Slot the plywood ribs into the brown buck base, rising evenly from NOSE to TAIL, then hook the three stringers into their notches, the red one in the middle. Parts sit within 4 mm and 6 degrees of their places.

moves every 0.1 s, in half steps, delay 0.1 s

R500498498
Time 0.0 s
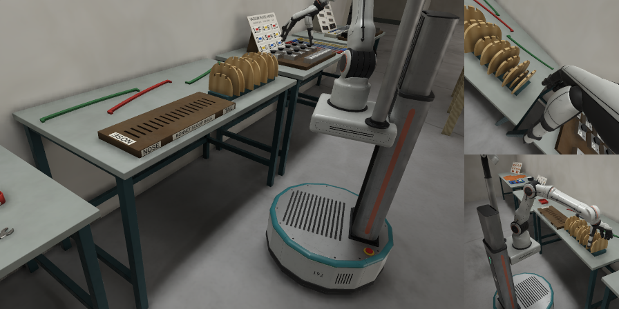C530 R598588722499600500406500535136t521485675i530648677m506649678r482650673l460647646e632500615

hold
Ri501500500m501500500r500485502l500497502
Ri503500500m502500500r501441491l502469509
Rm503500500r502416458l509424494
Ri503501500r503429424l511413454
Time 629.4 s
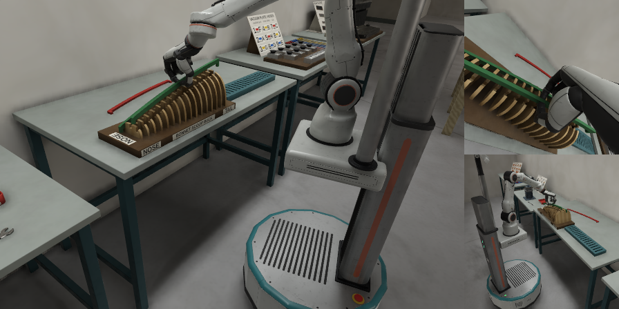C530 R456605552509597523423492563000t524552654i527578656m509564589r485561579l469560572e574502515

R502498502
R504498504
hold
hold
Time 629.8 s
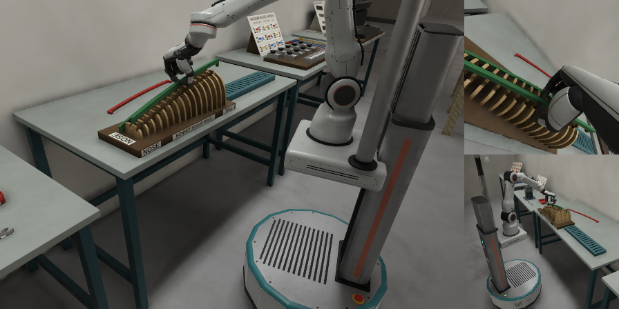C530 R457605552509597523423492563000t524552654i527578656m509564589r485561579l469560572e574501515

hold
R502500500
R502506498
R502510498500500498500
R502508498
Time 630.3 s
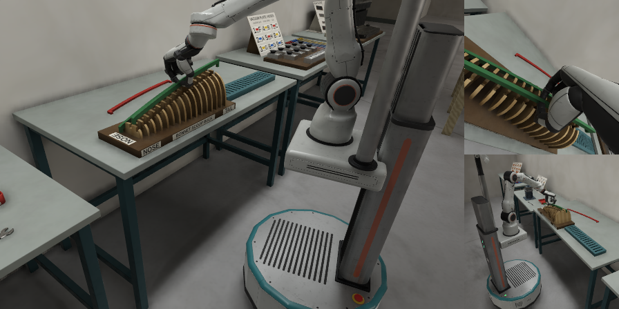C530 R457606552509597523423492563000t524552654i527578656m509564589r485561579l469560572e574502515

R504508498
R504510498
R504510498
R502508498
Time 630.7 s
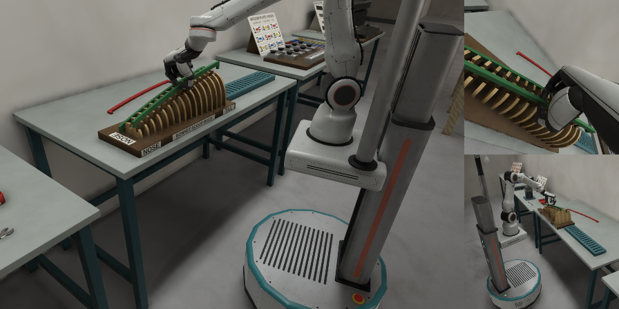C530 R457608552510597523423493563000t524552654i527578656m509564589r485561579l469560572e572502515

R502508498
R502510500
R502510500
R504508500
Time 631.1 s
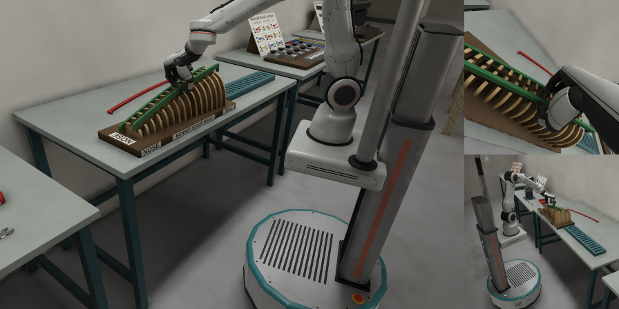C530 R457611551510597523423493563000t524552654i527578656m509564589r485561579l469560572e571502515

R504508500
R502508502502498500500
R502508502
R500504502
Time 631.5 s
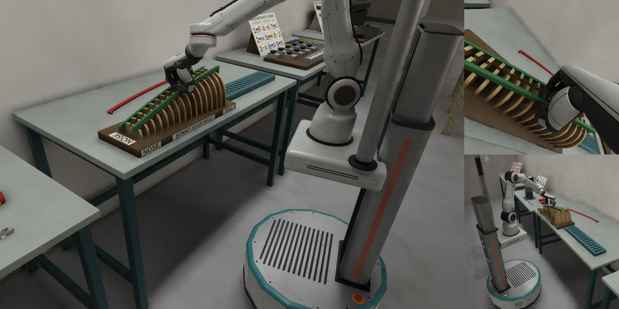C530 R457613551510597524422493563000t524552654i527578656m509564589r485561579l469560572e570503515

R498500502
R496500504
R496500504
R498500504
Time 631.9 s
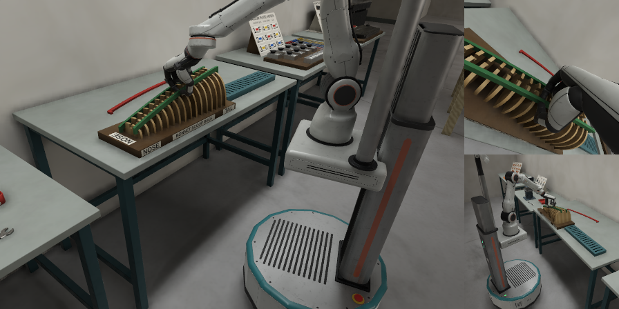C530 R456614552510597524422493562000t524552654i527578656m509564589r485561579l469560572e569503515

R502500502
R504500500
R506500500
R506500498
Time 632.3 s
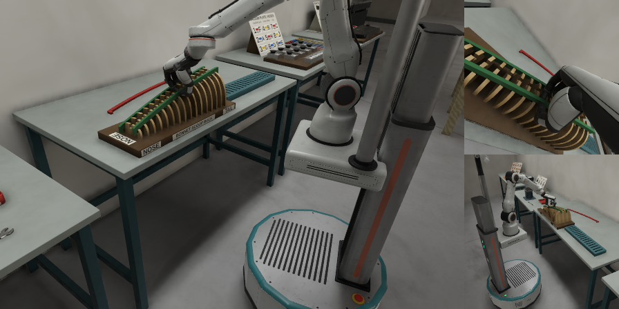C530 R456615552510597524422493562000t524552654i527578656m509564589r485561579l469560572e569503515

R506500498
R506502498
hold
R502502502
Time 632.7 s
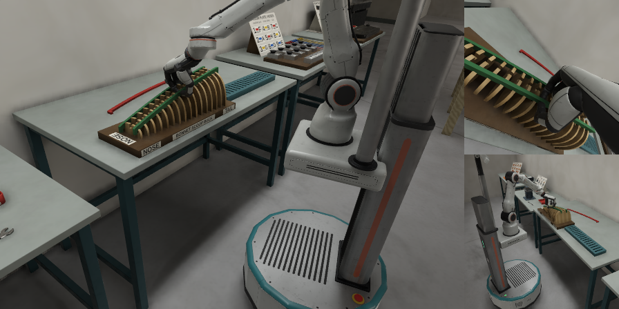C530 R457615552510597524422493562000t524552654i526579657m509564589r485561579l469560572e569503515

R500502504
R500502504
hold
R504500500
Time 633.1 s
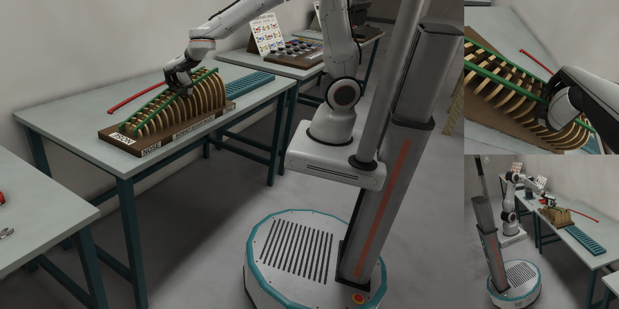C530 R456616552510597524422493562000t524552654i526578657m509564589r485561579l469560572e569503515

hold
hold
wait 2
Rt501503499i500497498
Rt500501500i500499500
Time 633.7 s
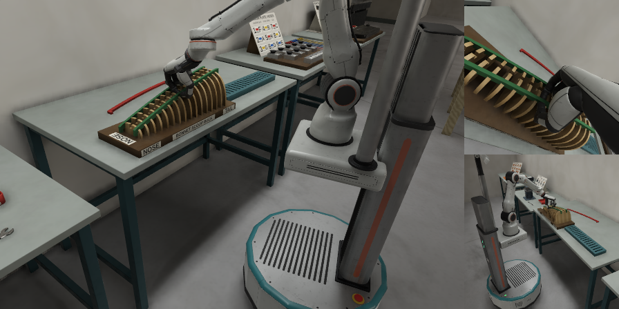C530 R457616552510597524422493562000t524552654i526578657m509564589r485561579l469560572e569503515

Rt500499500i500501500
Rt500498500i500501500
Rt500498499i500502499
Rt500497500i500503500
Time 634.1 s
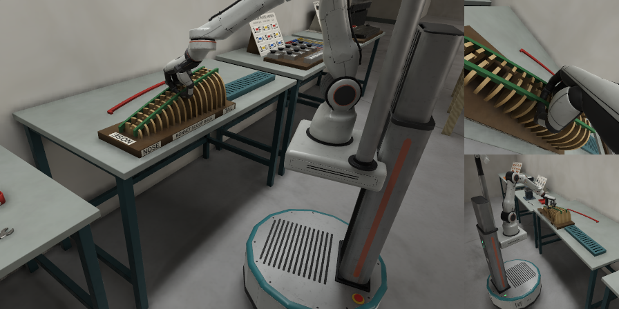C530 R457616552510597524422493562001t524550654i526580657m509564589r485561579l469560572e569503515

Rt500495500i499507500m500499505r500498503l501498503
Rt500497500m500499508r500499505l500498505
Rm500501510r501496507l501497508
Rt500500501m500500509r500498508
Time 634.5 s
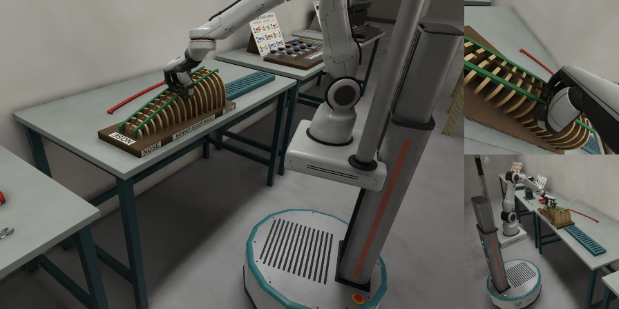C530 R457616552510597524422493562007t524546654i525586657m509563593r486559582l469558575e569503515

Rm500499507r500500505l500500504
Rm500498506r500500506l501500502
Rm500500503r500500503l501500502
R502494500i500499500m500500502r500500503l501500502
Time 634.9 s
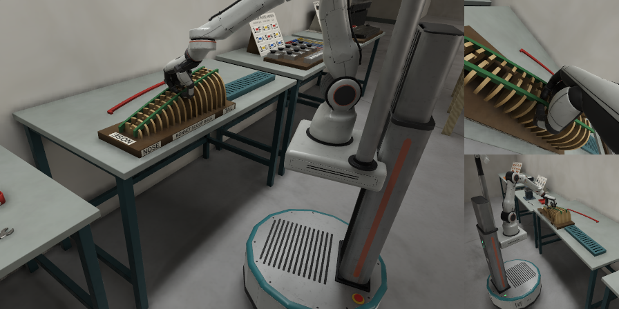C530 R457616552510597524422493562007t524546655i525588657m509562603r486558590l469557581e569503515

R502490498r500500502l500500502
R502486498m500500501l500499502
R500484498
R500480496
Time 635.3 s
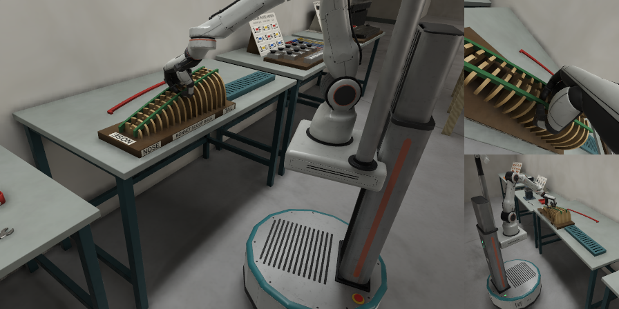C530 R457614552510597524422493562007t524546655i525587657m509561605r486557594l469556584e569503515

R500474494t500496500i499504500
R500464492l501500500
R500452492
R500436496
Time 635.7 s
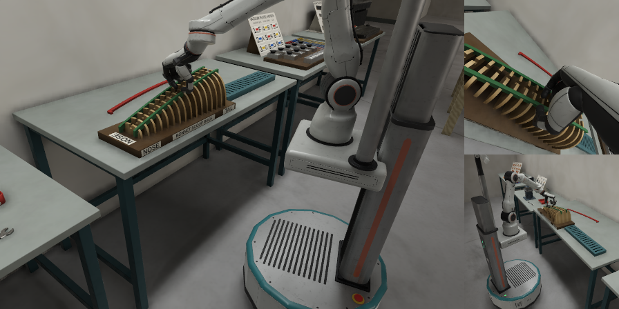C530 R456609550510597524422493562011t524543655i525590657m509562605r486557594l469555584e572502514

R500424498
R500418500500502498500
R502422502
R502434502
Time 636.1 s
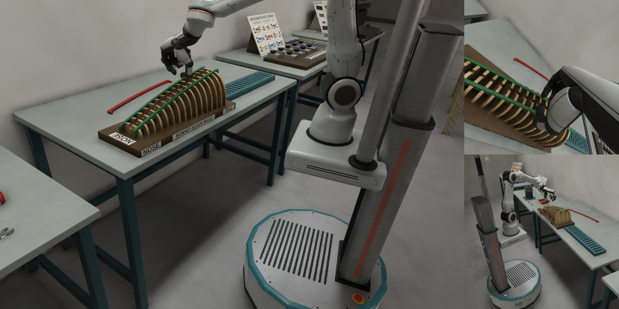C530 R455591549511596524422493563013t524542655i524591657m509562605r486557594l470555584e578501514

R504454502
R502478500
R502494500
hold
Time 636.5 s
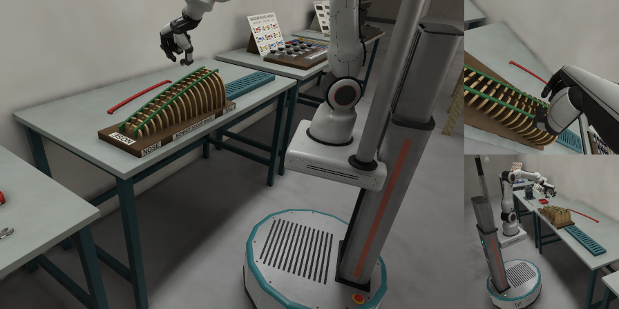C530 R456583549511597524422493563013t524542655i524591657m509562605r486557594l470555584e579500514

hold
B501501500
B505507500
B513517500
B520527500
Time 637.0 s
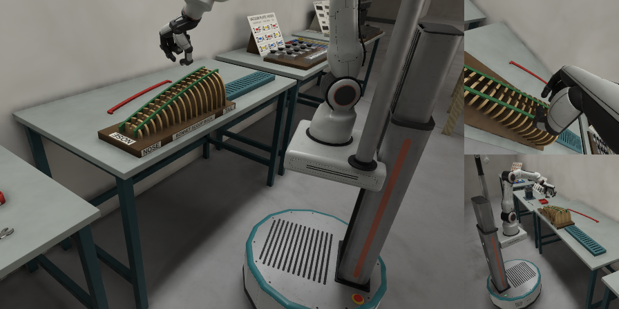C530 R455583549511597524422493563013t524542655i524591657m509562605r486557594l470555584e578500513

B526535500
B531540500
B535546500
B538550500
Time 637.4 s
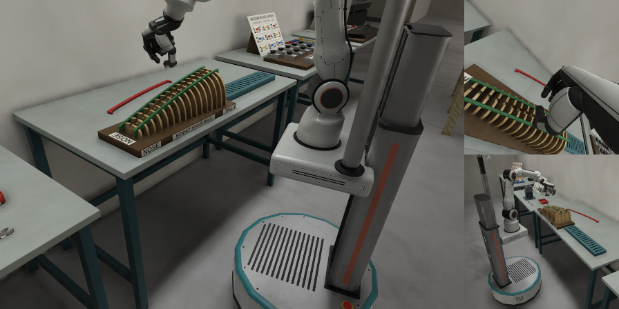C530 R439583539511597524422493563013t524542655i524591657m509562605r486557594l470555584e563500504

B539551500
B537550500
B536548500
B532543500
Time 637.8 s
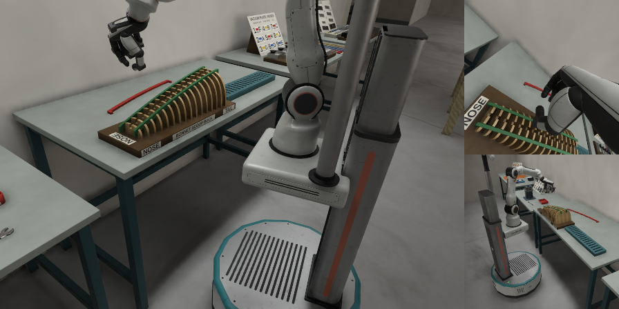C530 R413583522511596524422493563013t524542655i524591657m509562605r486557594l470555584e533500485

B528537500
B522529500
B515520500
R504498504500500502500 B508511500
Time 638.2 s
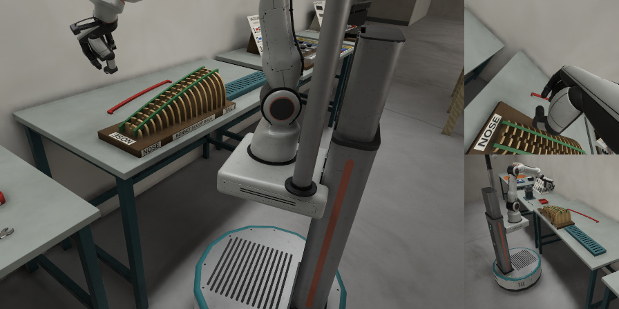C530 R397583512511596524422493563013t524542655i524591657m509562605r486557594l470555584e519500476

hold
hold
hold
hold
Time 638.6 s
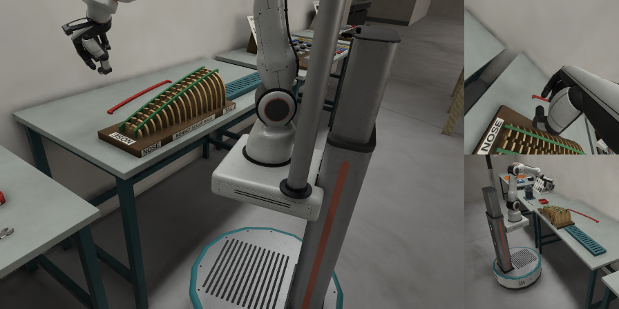C530 R395583511511596524423493563013t524542655i524591657m509562605r486557594l470555584e518500476

hold
R502496504
R497494512502500504500
R489490521504500506500
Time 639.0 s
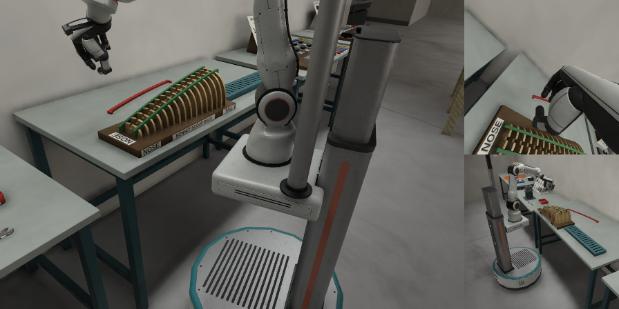C530 R395583511511596524422493563013t524542655i524591657m509562605r486557594l470555584e518500476

R484486531506500508500
R478480541509498512500
R475476549509498514500
R469472556511496517500
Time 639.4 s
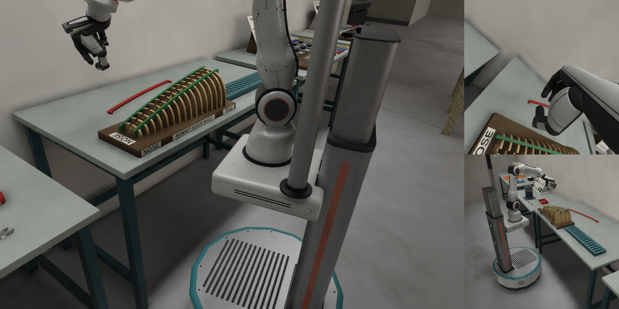C530 R389580519504595529423484561013t524542655i524591657m509562605r486557594l470555584e517501477

R465468562513494519500
R464462568515494521500
R462458572515492521500
R464458572515490521500
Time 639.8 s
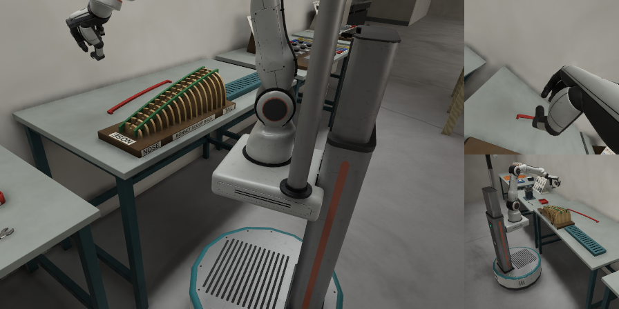C530 R382574532492593537424471557013t524542655i524591657m509562605r486557594l470555584e516501478

R466458572515488521500
R470458570515486521500
R474462568515484519500
R478468565513480515500
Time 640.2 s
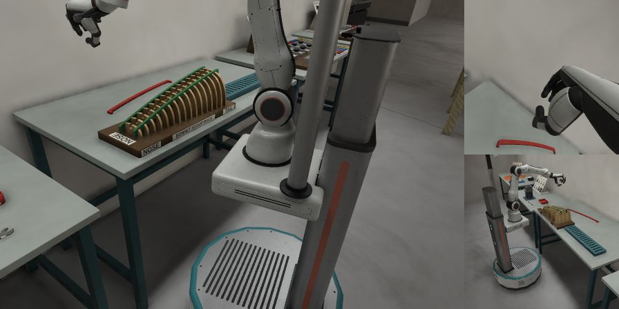C530 R371564550474585545424453545013t524542655i524591657m509562605r486557594l470555584e514502482

R485476561511480511500
R493484556508478508500
R501494552506476504500
R511504549504478500500
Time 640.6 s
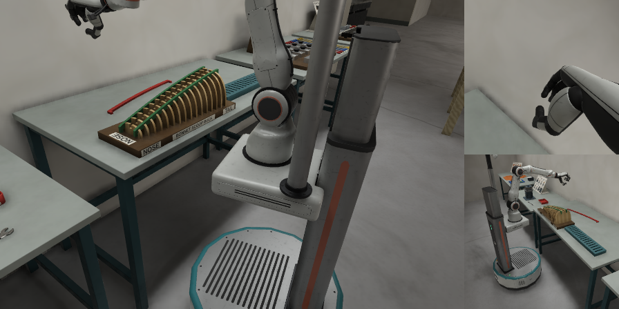C530 R367560562462580546422446531013t524542655i524591657m509562605r486557594l470555584e513502486

R519514549500480494500
R527520549495480490500
R537530548491482486500
R547540549487486485500
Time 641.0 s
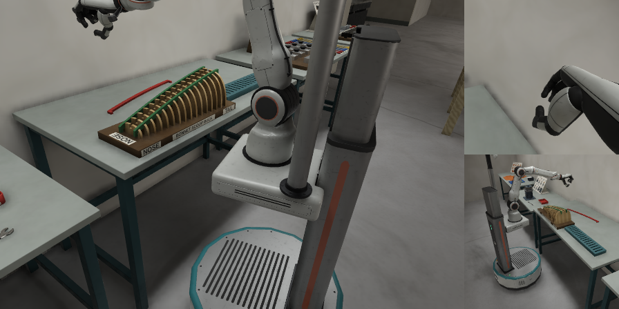C530 R371564574459583539415450516013t524542655i524591657m509562605r486557594l470555584e511504493

R555544551485490483500
R559544555483494481500
R565546556481498479500
R567546556479504479500
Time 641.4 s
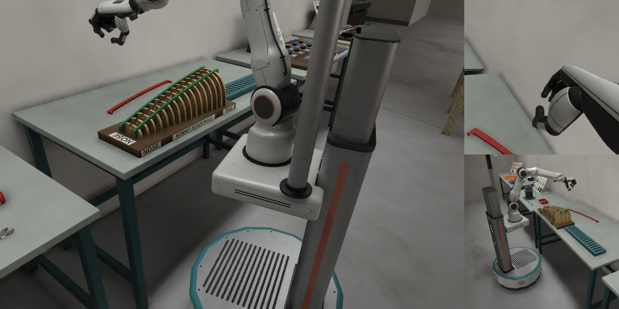C530 R381574583467590527408462514013t524542655i524591657m509562605r486557594l470555584e510506499

R569540556481508479500
R567534554483510479500
R565532550483512481500
R561528549485514483500
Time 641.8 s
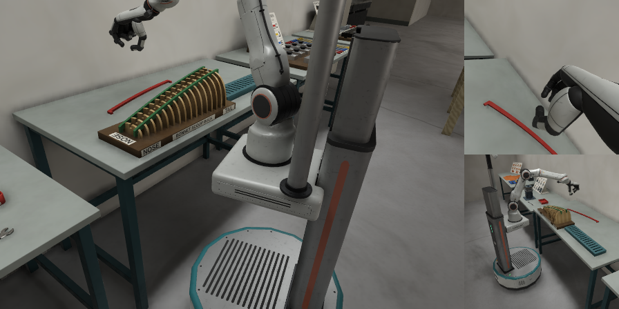C530 R397584595483597514405480523013t524542655i524591657m509562605r486557594l470555584e509509507

R556524543487514485500
R552520537489512485500
R548516531491510486500
R539512526493510488500
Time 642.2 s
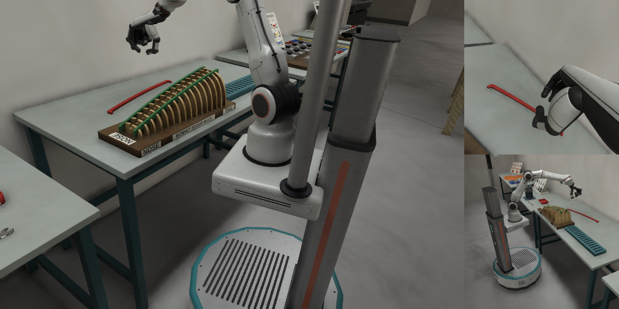C530 R411591606497600503406496534013t524542655i524591657m509562605r486557594l470555584e508514515

R533508520493510490500
R525506515496506494500
R517502509500504496500
R508500504
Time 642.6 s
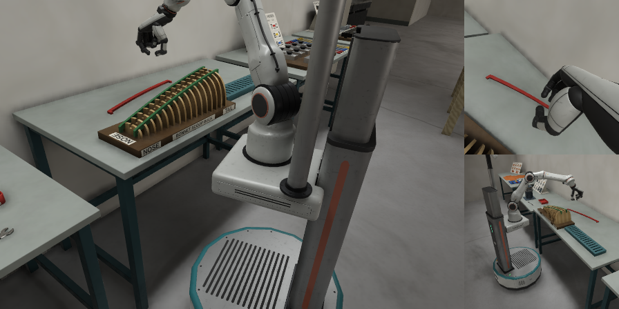C530 R418593610502600499408502540013t524542655i524591657m509562605r486557594l470555584e508515518

R502498498500500498500
R502498498
hold
hold
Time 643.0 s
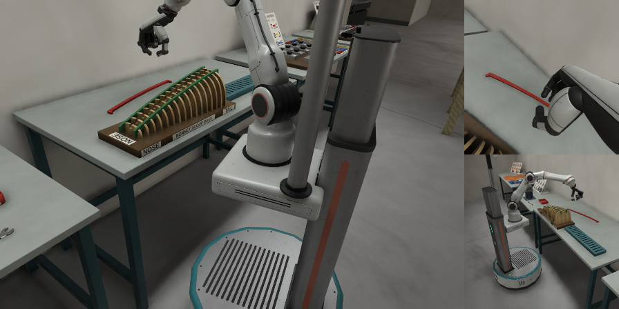C530 R419593610503600498409504540013t524542655i524591657m509562605r486557594l470555584e508515518

hold
hold
R500498496
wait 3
R492512504
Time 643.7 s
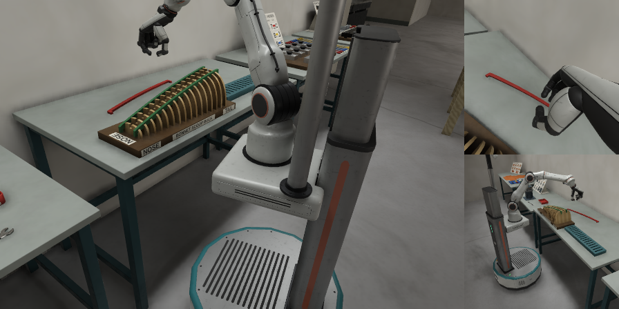C530 R419593610504600498409504540013t524542655i524591657m509562605r486557594l470555584e508515518

R481528511
R471546518
R463552524
R456564531
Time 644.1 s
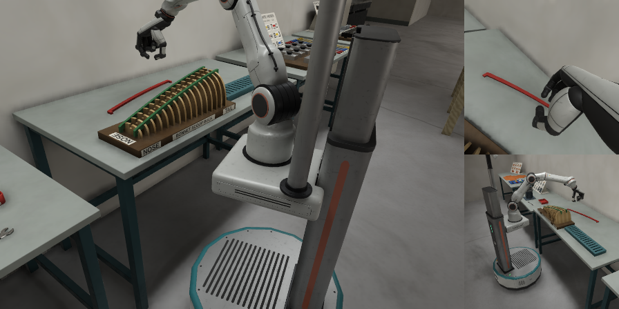C530 R414599613504600498409504540013t524542655i524591657m509562605r486557594l470555584e504519522

R452572535
R450576535
R450576535
R452578533
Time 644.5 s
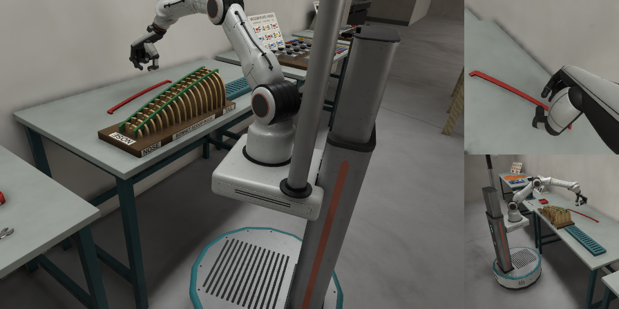C530 R404615620504600497409505540013t524542655i524591657m509562605r486557594l470555584e495533532

R460576528
R471572520
R485562511
R494544502
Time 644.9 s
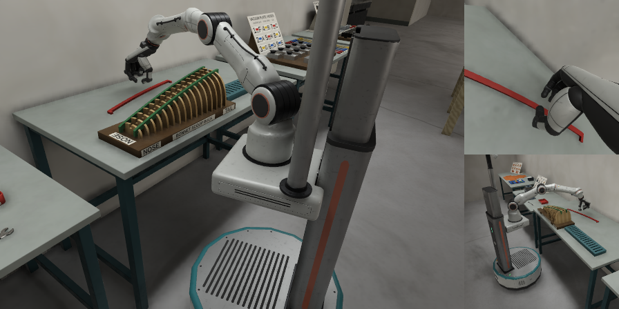C530 R394634626505600497409505540013t524542655i524591657m509562605r486557594l470555584e487552540

R498530500
R500514498
hold
R502496498
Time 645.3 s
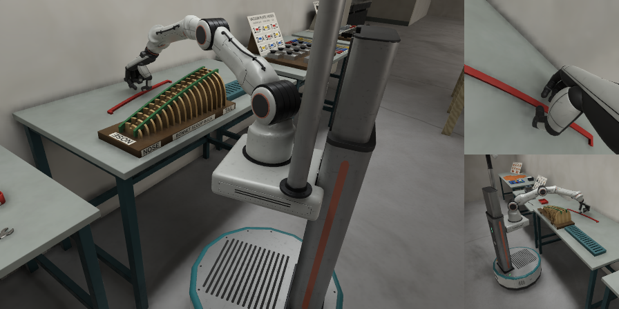C530 R394641627504600498409504540013t524542655i524591657m509562605r486557594l470555584e487553540

hold
hold
hold
R500500500
R500504500
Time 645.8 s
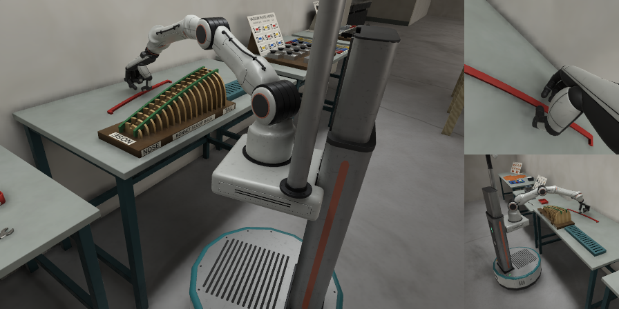C530 R394641627504600498409504540013t524542655i524591657m509562605r486557594l470555584e487553540

R500508500
R500508500502500502500
R500508500
R502508500
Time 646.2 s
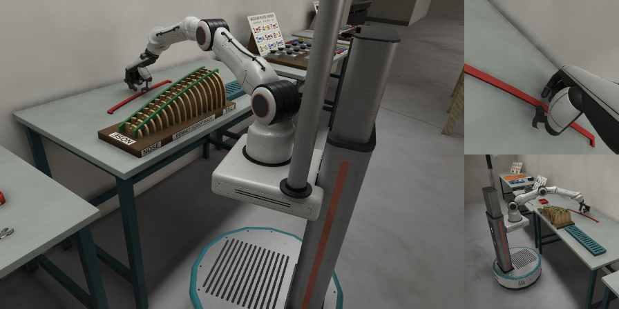C530 R393642627503600499409503540013t524542655i524591657m509562605r486557594l470555584e487554540

R502506500
R500504498
R500504498
R502506498
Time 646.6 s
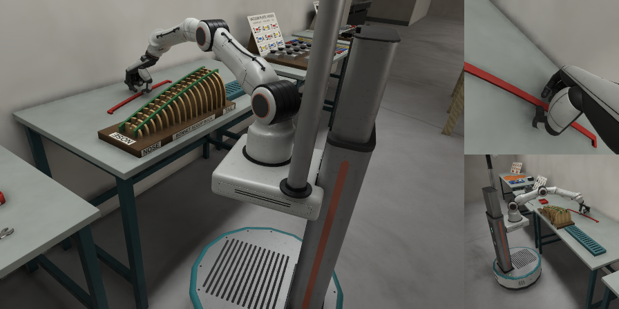C530 R393644628503600499409503540013t524542655i524591657m509562605r486557594l470555584e486554540

R502504498
R502504498
R502504498
R502504498
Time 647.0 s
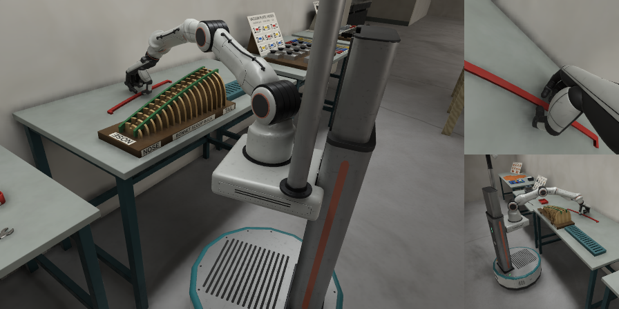C530 R393646628503600499409503540013t524542655i524591657m509562605r486557594l470555584e486555541

R500504498
R502506498
R502496498i500501500
hold
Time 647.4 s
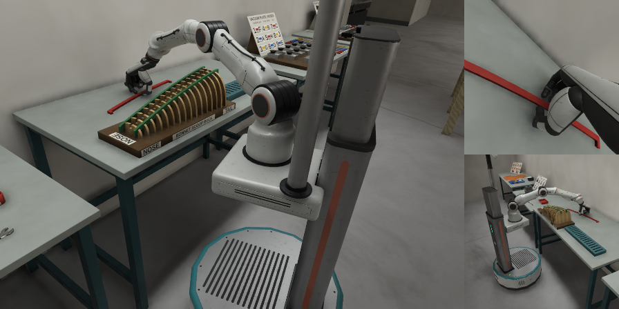C530 R393647628503600499409503541013t524542655i525590656m509562605r486557594l470555584e486556541

Ri500501500
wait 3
R502498498t500505499i500496500
R500500498i500495500
hold
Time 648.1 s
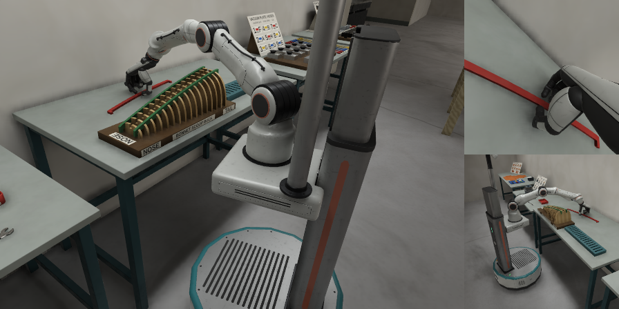C530 R394646628503600499409503540012t524543655i525591656m509562605r486557594l470555584e486555541

Rt500502500i500495500
Ri500495500
Rt500502500
Rt500503500i500495500
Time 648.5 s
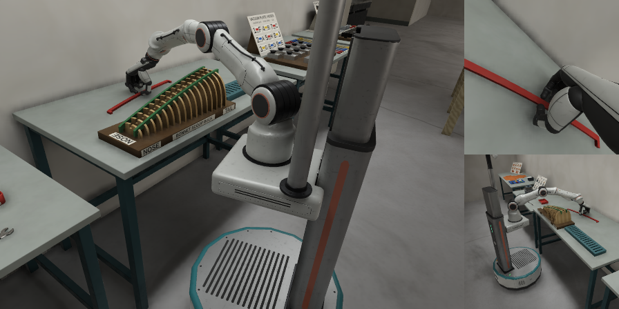C530 R393647628503600499409503540004t524547654i525584656m509562605r486557594l470555584e486556541

Rt500499500i500499500
Rt501502499i501497499m500500499r500500498l500500499
Rt501505497i501495497m500499495r500500496l501500496
Rt501508497i501493497r500500496
Rt501507497i501494497m500500495r500500496l501501496
